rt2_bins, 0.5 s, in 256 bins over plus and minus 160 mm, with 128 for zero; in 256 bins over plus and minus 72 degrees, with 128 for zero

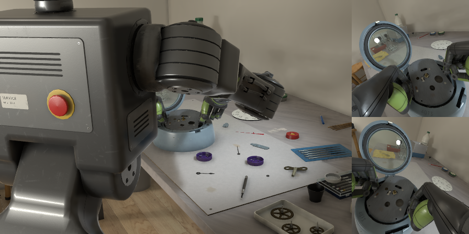R 680 -58 61, 0 39 -92, 98 20 8, 0, tips 21 44 81, 17 50 125, 6 44 74, -10 40 66, -22 39 59. L 654 52 62, 18 -35 -92, -96 -28 -8, 0, tips 21 -44 80, 17 -51 125, 6 -43 75, -10 -40 66, -22 -39 59. Base. Camera -609 -420 554, 89 31 -33, 31 -95 -4

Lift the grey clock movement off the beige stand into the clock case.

0 128 128 128 128 128 128 255 128 128 128 128 128 128 128 128 128 128 128 128 128 128 128 128 128 128 128 128 128 255 128 128 128 129 130 127 128 128 128 128 128 128 128 128 128 128 128 128
